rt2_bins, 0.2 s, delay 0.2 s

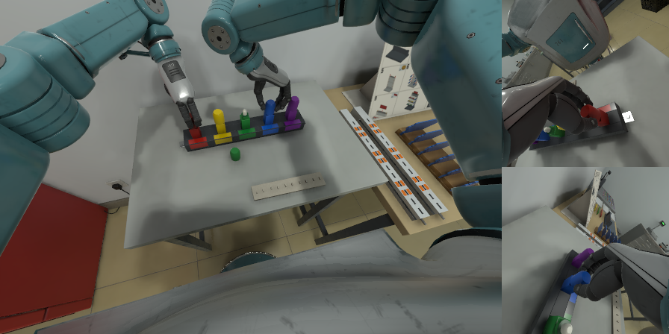R 553 -166 94, 0 1 -100, -17 -99 -1, 21, tips 15 29 124, 24 66 125, 7 66 125. L 554 59 95, 0 0 -100, 94 34 0, 22, tips 15 -27 124, 24 -64 126, 6 -64 126. Base. Camera 185 -16 423, 48 -12 -87, -25 -97 0

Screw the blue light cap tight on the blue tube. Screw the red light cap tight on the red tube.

0 128 128 128 128 128 131 185 128 127 128 128 129 128 128 129 128 128 128 128 128 128 132 185 128 129 127 128 127 127 128 127 127 128 128 128
